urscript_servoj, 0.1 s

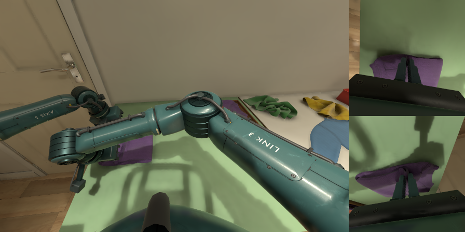R joints 87 -23 -101 74 65 -88 100, 399 193 822, 44 -7 -90, 2 100 -7, 8. L joints 79 47 -85 91 -95 68 44, 544 195 824, 20 -26 -94, -3 -97 26, 7. Torso joints 305. Base. Head -6 40. Camera 114 -9 1243, 76 -7 -64, -10 -100 0
servoj([1.5213, -0.4059, -1.7666, 1.2929, 1.1344, -1.5307, 1.7537]) # right
rq_move(235) # right
servoj([1.3826, 0.8202, -1.4914, 1.5906, -1.6550, 1.1844, 0.7595]) # left
rq_move(238) # left
set_torso([0.305])
set_base([0.000, 0.000, 0.0000])
set_head([-0.0983, 0.7011])

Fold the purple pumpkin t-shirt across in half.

servoj([1.4157, -0.4059, -1.6982, 1.2741, 1.0020, -1.5878, 1.7153]) # right
rq_move(236) # right
servoj([1.3578, 0.8435, -1.4824, 1.5840, -1.6344, 1.1512, 0.7225]) # left
rq_move(237) # left
set_torso([0.306])
